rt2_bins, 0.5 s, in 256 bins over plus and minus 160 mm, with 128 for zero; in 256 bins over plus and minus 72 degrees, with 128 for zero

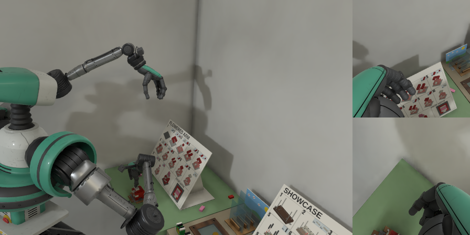R 435 -126 80, 7 10 -99, 49 86 12, 26, tips 15 18 123, 15 75 126, 7 43 74, -10 40 66, -22 39 60. L 505 -197 501, -27 -22 -94, -82 57 10, 45, tips 15 -17 124, 21 -77 125, 4 -77 125, -13 -77 122, -28 -80 109. Base. Camera -427 -863 878, 79 47 -38, 52 -85 3

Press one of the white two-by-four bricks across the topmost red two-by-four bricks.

0 132 128 144 128 128 128 189 128 129 129 128 128 128 128 128 128 128 128 128 128 128 128 128 128 128 128 128 128 135 128 128 128 128 128 128 128 128 128 128 128 128 128 128 128 128 128 128
